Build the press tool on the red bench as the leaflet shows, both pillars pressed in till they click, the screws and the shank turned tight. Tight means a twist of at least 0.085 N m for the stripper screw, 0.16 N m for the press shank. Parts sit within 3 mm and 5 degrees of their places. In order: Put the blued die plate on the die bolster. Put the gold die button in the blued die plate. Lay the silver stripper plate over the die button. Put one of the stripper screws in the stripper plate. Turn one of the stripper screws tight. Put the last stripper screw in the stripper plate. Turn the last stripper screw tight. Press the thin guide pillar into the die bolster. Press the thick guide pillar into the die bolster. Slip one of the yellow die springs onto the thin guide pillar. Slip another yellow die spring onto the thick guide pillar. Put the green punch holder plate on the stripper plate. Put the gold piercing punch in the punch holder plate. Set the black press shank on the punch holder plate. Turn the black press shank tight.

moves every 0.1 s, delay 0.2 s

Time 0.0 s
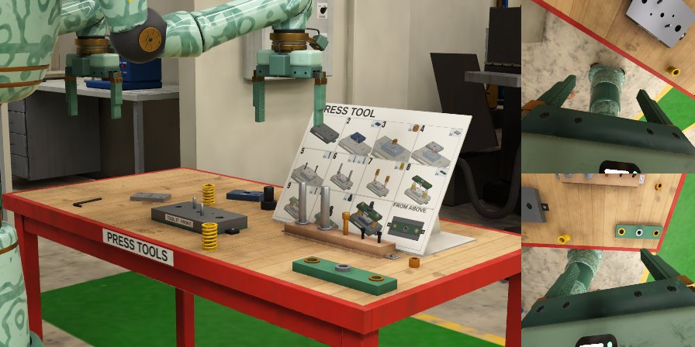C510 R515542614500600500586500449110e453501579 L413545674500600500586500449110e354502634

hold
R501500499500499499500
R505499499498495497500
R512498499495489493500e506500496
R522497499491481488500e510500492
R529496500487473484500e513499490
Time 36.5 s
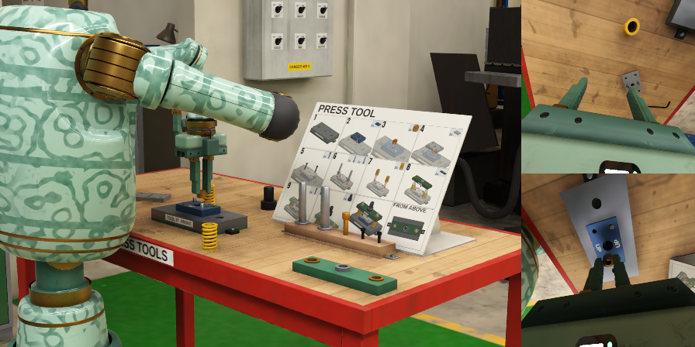C510 R468590693500600499574500567019e509541632 L455571769500600499428499431072e386521789

hold
hold
R500505501
R500508503500500499500
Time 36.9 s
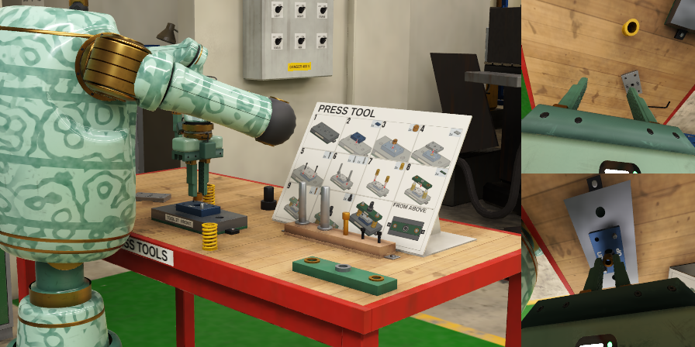C510 R466591695499600500572500569019e507543635 L455571769500600499428500431072e386521789

R500507502
R500504500
R500503499
R500503500
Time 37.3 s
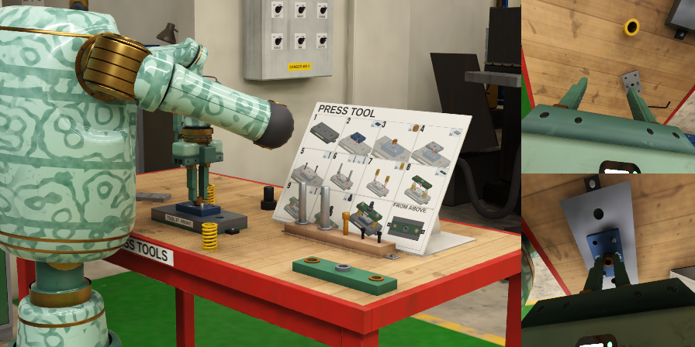C510 R466594695500600500572500569019e506545635 L455571769500600499428499431072e386521789

hold
hold
hold
hold
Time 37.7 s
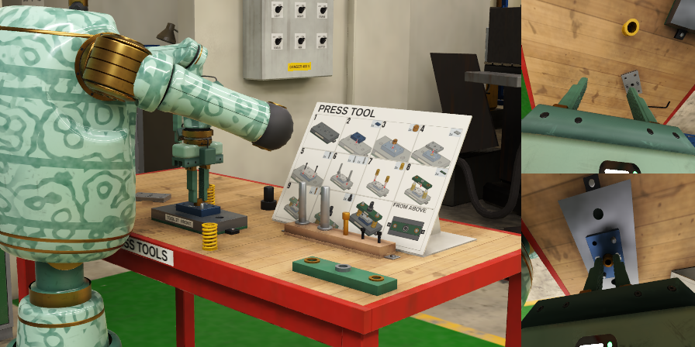C510 R466595695500600500572500569019e506546635 L455571769500600499428500431072e386521789

R499501500
hold
R499501501
hold
hold
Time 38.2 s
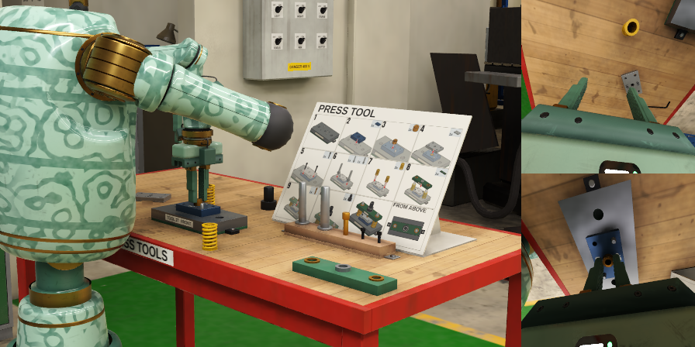C510 R466595696500600500572500569019e506546635 L455571769500600499428500431072e386521789

R500500499
hold
R500500499
hold
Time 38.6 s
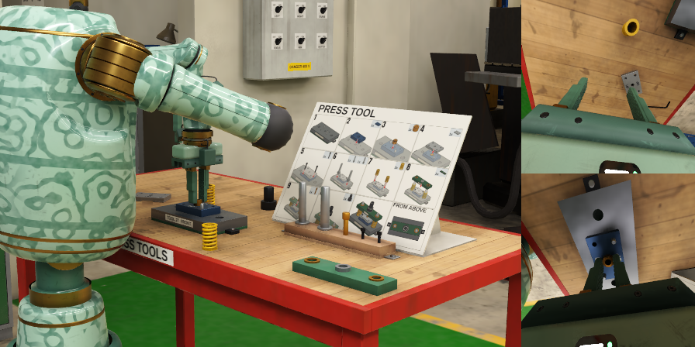C510 R466595696500600500572500569019e505546635 L455571769500600499428500431072e386521789

hold
R500503499
R500505499
R500504500
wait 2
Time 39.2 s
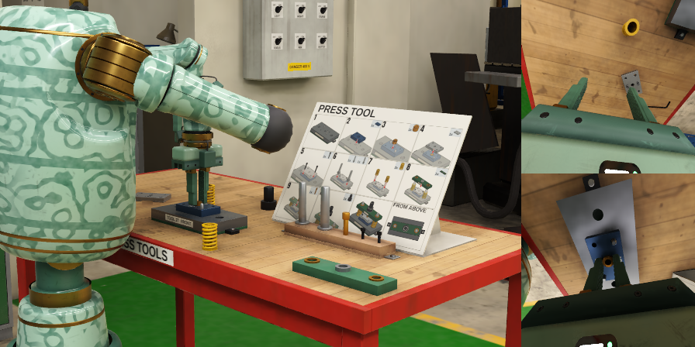C510 R466596696500600500572500569019e505547634 L455571769500600499428500431072e386521789

hold
R500500499500500500515
hold
hold
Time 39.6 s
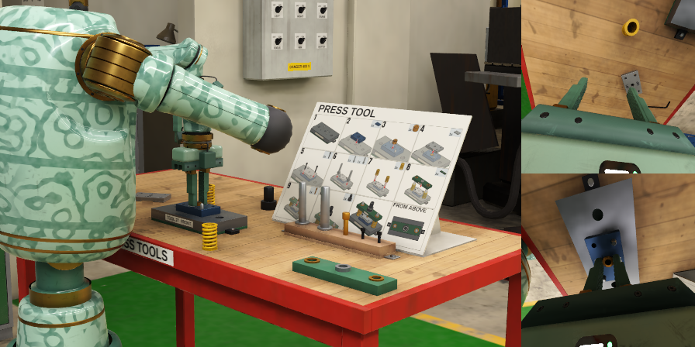C510 R466597696500600500572500569021e505547635 L455571769500600499428500431072e386521789

hold
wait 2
L500500500500500500512
hold
hold
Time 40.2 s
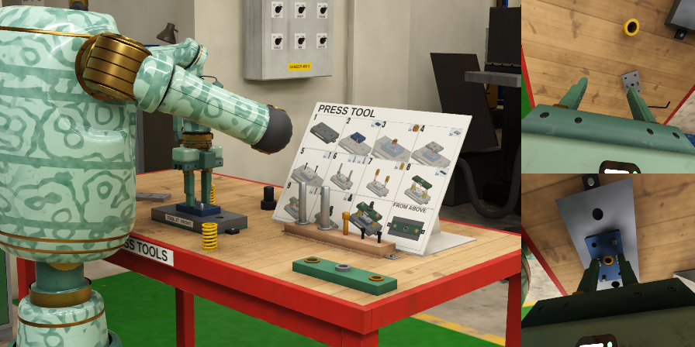C510 R466597695500600500572500569034e505547634 L455571769500600499428500431074e386521789

hold
R500499500 L495504498500497500500
R500495500 L486514494500491500500
R502490497 L476526490500484500500
R506485491 L466536487500478500500
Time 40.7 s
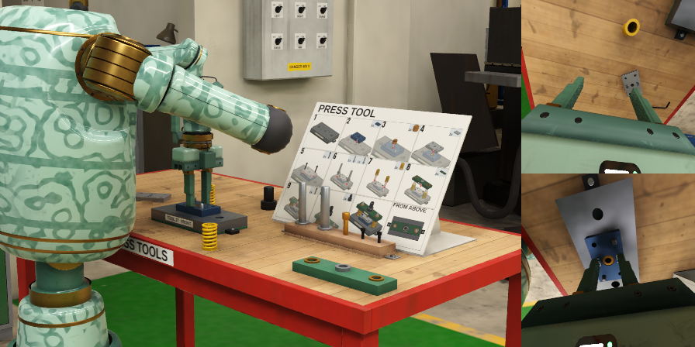C510 R466597695500600500572500569034e505547634 L455572769500600499429499430084e385522789

R515482479e513487478 L461541485500475500500
R527479464e517486460 L460542484500474500500
R536480454e518485445 L465536486500478500500
R542482451e514486438 L475526489500484500500
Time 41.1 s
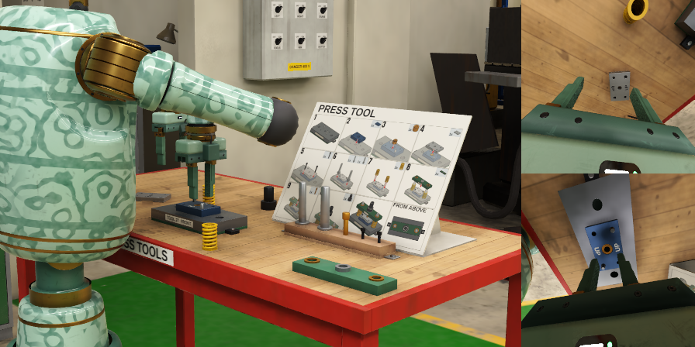C510 R470591691500600501572499569034e509542630 L442587764500600500453500412084e374525789

R548483454e507488438 L485516493500490500500
R554484460 L493506497
R559484467
R562484472
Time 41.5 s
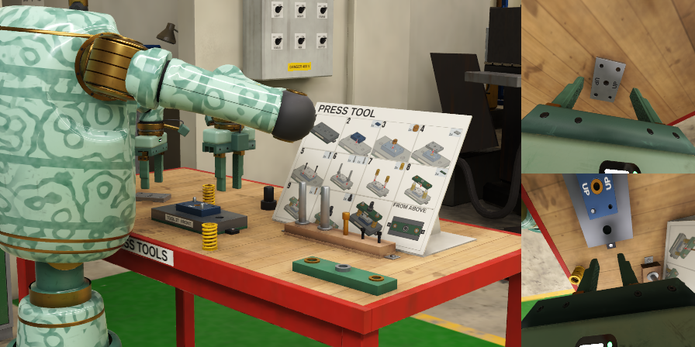C510 R488583671501600501572499569034e515537604 L430599759500600500478500403084e366527787

R563485477
R562485481500500500500
R553487485
R540491490
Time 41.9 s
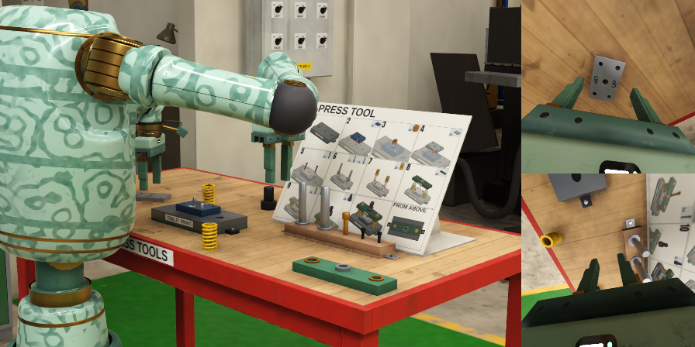C510 R514576659500600500572500569034e514532587 L430599759500600500478500402084e365527787

R525494494
hold
R502499500
L500500500
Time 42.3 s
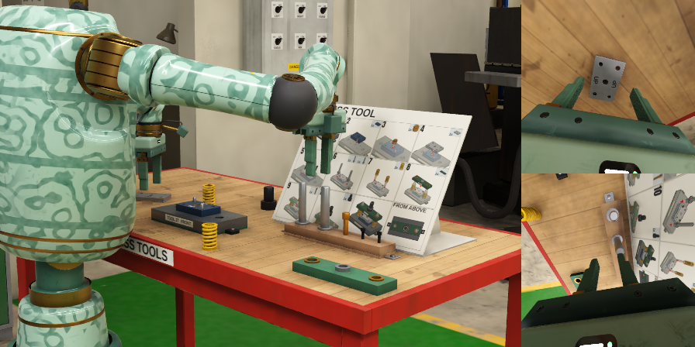C510 R532571654499600500572500569034e514529585 L430599759500600500478500402084e365527787

hold
hold
L499508502
L498517504
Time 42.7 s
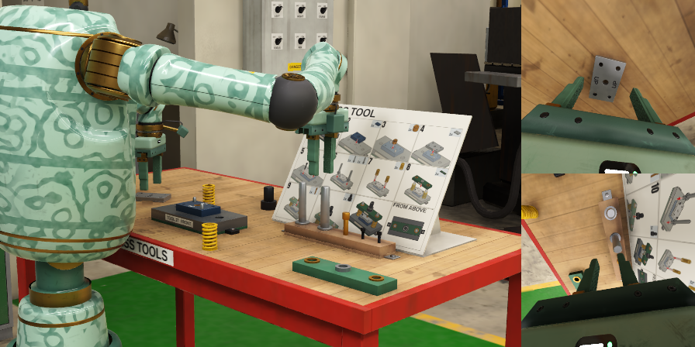C510 R533571654500600500572500569034e514529585 L430599759500600500478500402084e366527787

L499519503500501500500
L500517501
L499510500
hold
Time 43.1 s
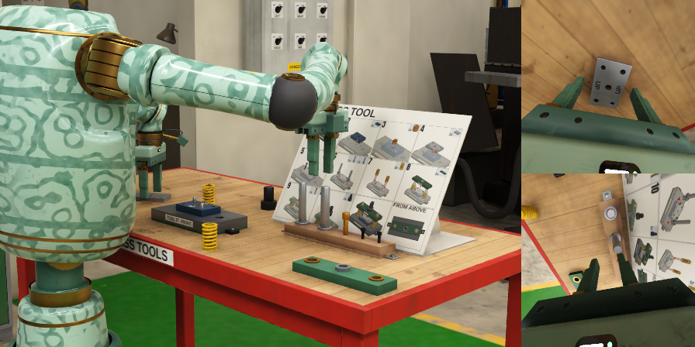C510 R533571654500600500572500569034e514529585 L430606760500600500477500403084e366529787

hold
L500499499
hold
L500500500500500500460
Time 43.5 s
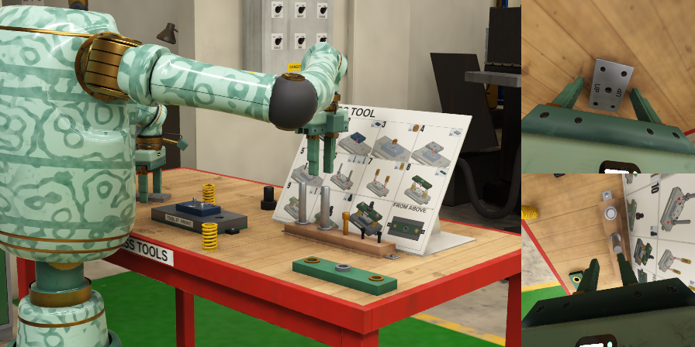C510 R533571654500600500572500569034e514529585 L430608760500600500477500403084e366530787

L500500500500500500460
L500500500500500500460
hold
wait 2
L499499500500500500460
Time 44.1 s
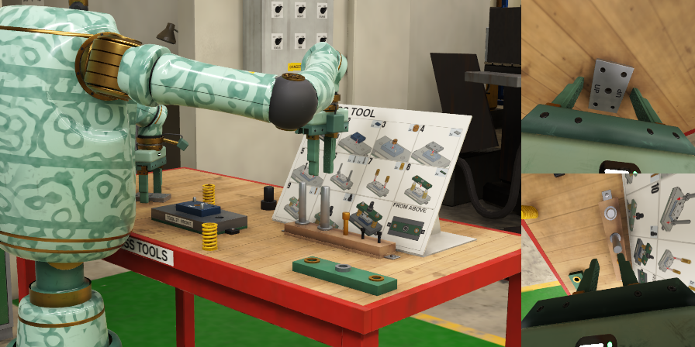C510 R533571654500600500572500569034e514529585 L430608760500600500477500403084e367530787

L499499500500500500490
L499498499500500500490
L500495499500500500490
L500490499
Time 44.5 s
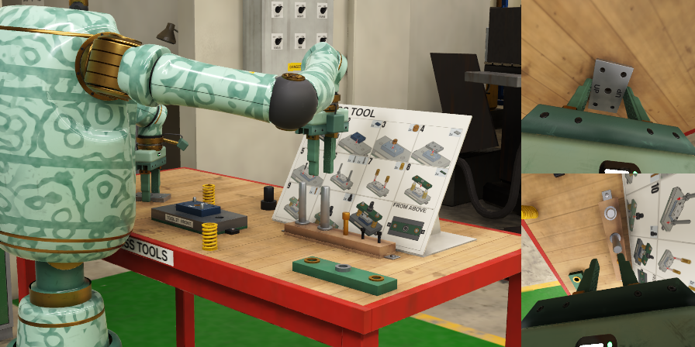C510 R533571654500600500572500569034e514529585 L430608760500600500477500403056e366530787

L502483497
L505476492500502500500
L513471476500506500500
L522470460500510500500
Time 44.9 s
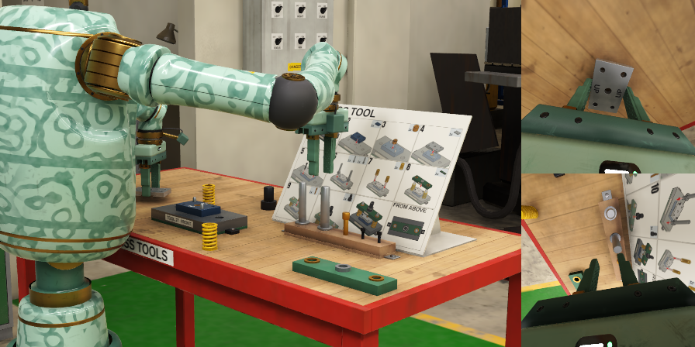C510 R533571654500600500572500569034e514529586 L430603759500600500477500403056e366529787

L528476448500513500500
L531483443500515500500
L532488440500515500500
L532489439499515499500
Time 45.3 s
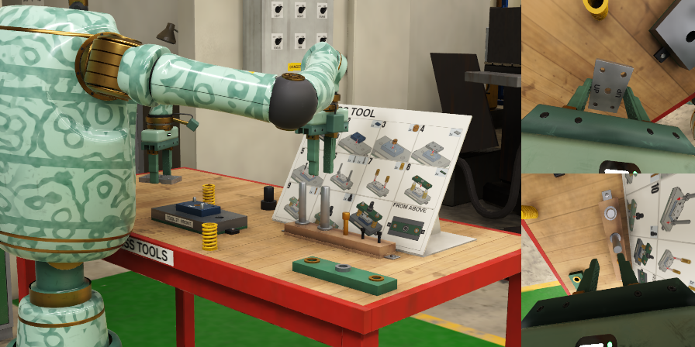C510 R533571654500600500572500569034e514529585 L440592742500600500462500408056e381531788

L531490439499515499500
L531491440500515500500
L530494443500514500500
L527497449499513499500
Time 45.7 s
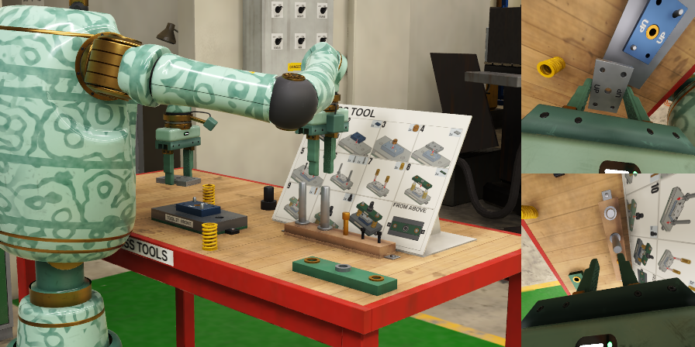C510 R533571654500600500572500569034e514529586 L454588716500600500442500419056e414533780

L520503462499510499500
L512508475499506499500
L505506488
L501501497
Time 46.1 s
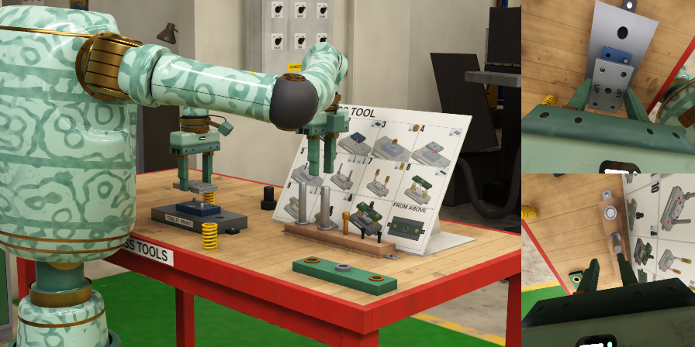C510 R533571654500600500572500569034e514529586 L465589697500600501429500430056e436533764

hold
hold
L501505500500501500500
L501510500
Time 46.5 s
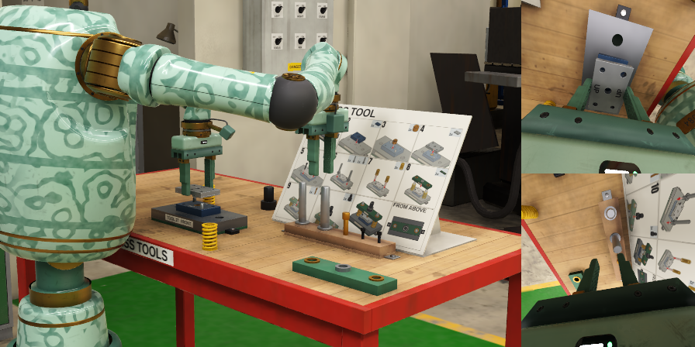C510 R533571654500600500572500569034e514529586 L466590695500600500428500430056e438535762

L500508500e497511498
L499504500e498508499
L499502500e499503500
L499502500
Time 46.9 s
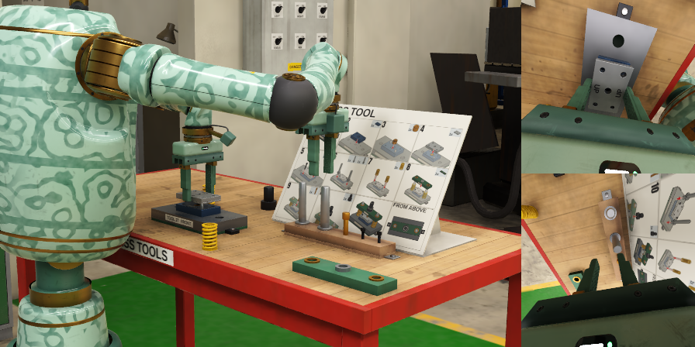C510 R533571654500600500572500569034e514529585 L466594695500600500427500431056e437539761

hold
hold
hold
L500502500
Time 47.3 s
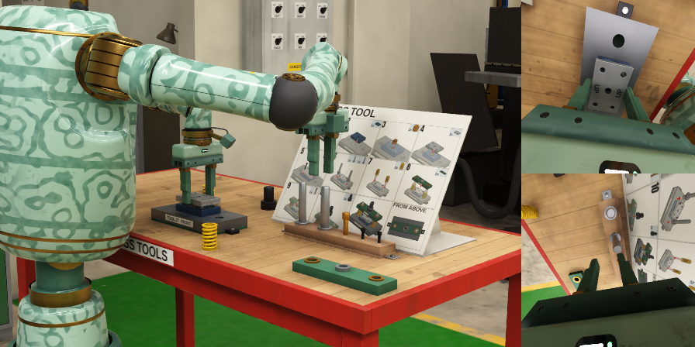C510 R533571654500600500572500569034e514529585 L466595695500600500428500431056e437540761

L500505500
L500504500
hold
L499499500500500500500
hold
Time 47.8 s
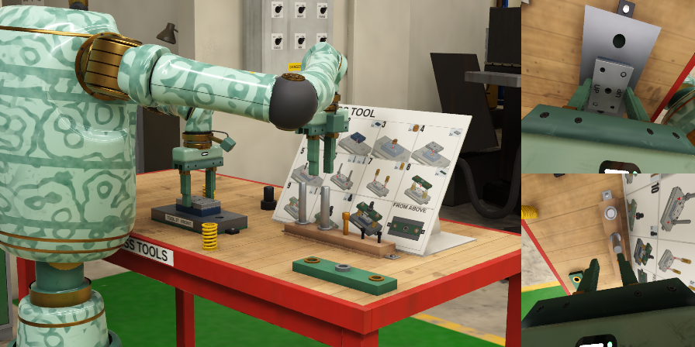C510 R533571654500600500572500569034e514529585 L466597695500600500428500431056e436541761

R500499500500500500496 L499500500500500500516
hold
hold
R499500500
hold
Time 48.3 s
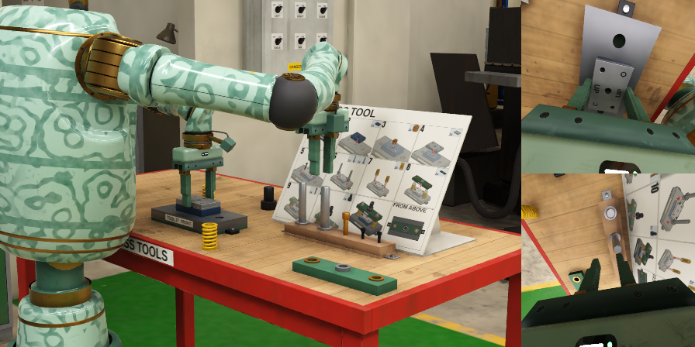C510 R533571654500600500572500569030e514529586 L466597695500600500428500431056e436541761

hold
R501500498 L500498500
R507506494 L500488500
R514514489 L500478503
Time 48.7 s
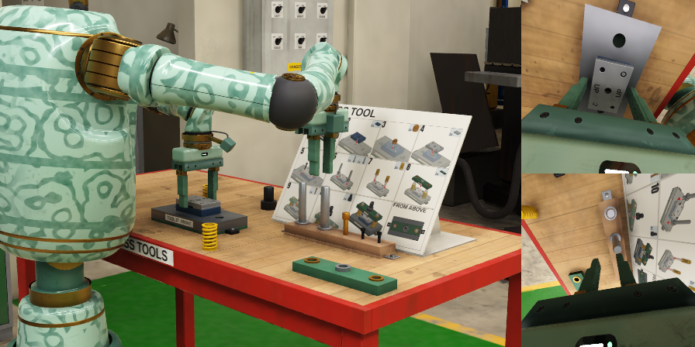C510 R533571654500600500572500569030e514529586 L466597695500600500428500431072e436541761

R521522482e493517490 L497475521
R527528477 L494476542
R529529476500501499500 L492479556
R528528477 L491481564e453488538
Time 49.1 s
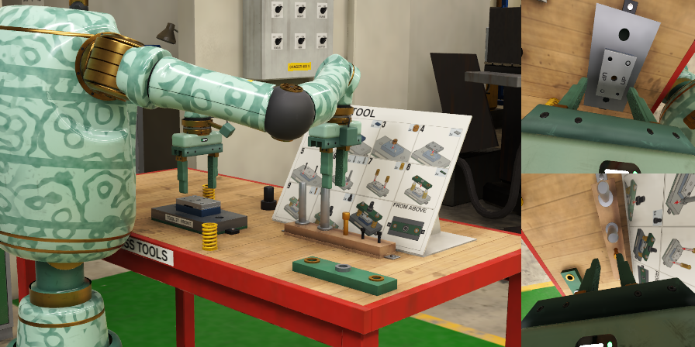C510 R541579648500600500572500569030e512533583 L465588701500600500428500431072e435535764

R522522481 L491483567e448491534
R516515486 L491485568e447490528
R508506493 L491485569e448489522
R501502498 L490485569e450490517
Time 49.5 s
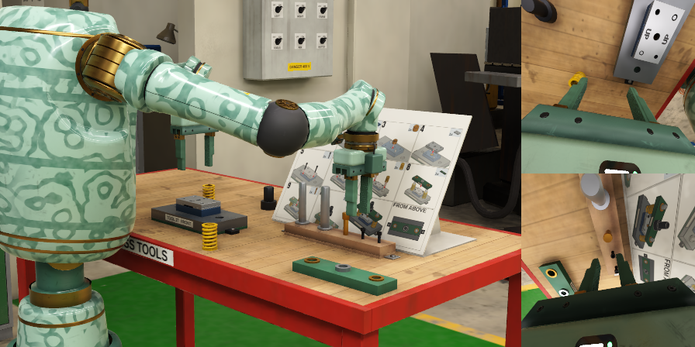C510 R552590639500600500573500569030e510540580 L461580728500600499428500431072e415529780

L491485567e456492512
L492486562
L493489549
R500499500 L495493534
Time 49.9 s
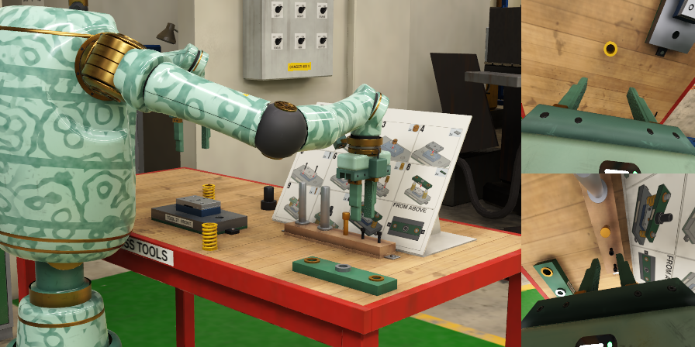C510 R553591638500600500573500569030e509541580 L457574757500600499428500431072e394525788

L497496518
hold
hold
L500500500
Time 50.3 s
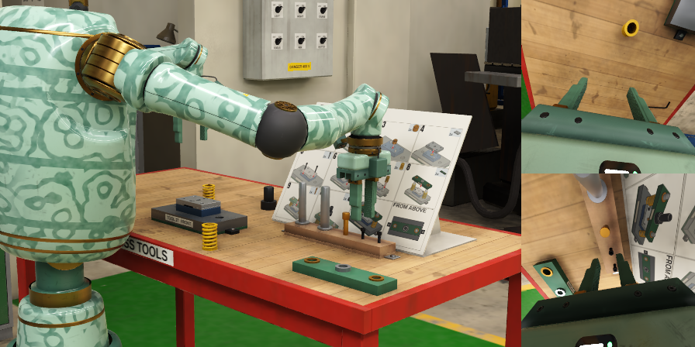C510 R553591638500600500573500569030e509541580 L455571769500600499428500431072e386523789

R500501500
R501506503
R502512505501500501500 L499500500
R501514504
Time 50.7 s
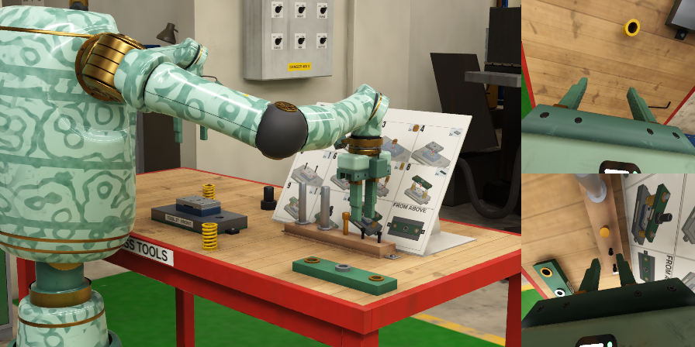C510 R553591639501600500573500569030e509541580 L456571769500600500428500431072e386523789

R500513502
hold
R500502500
hold
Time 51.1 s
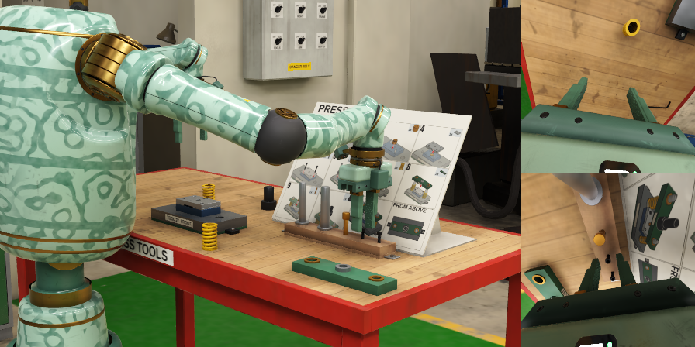C510 R553597640499600500573500569030e509544583 L455571769500600500428500431072e386523789

hold
R499499500500500500470
hold
hold
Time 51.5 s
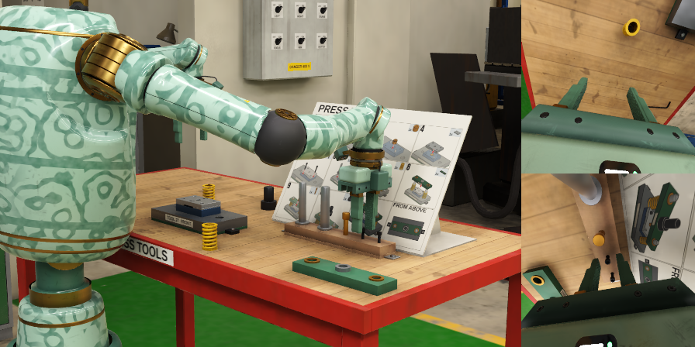C510 R554597640499600501573500569027e509544583 L455571769500600500428500431072e386523789

hold
R500497499
R500488499
R499478500500499499500
R492476503500493500500
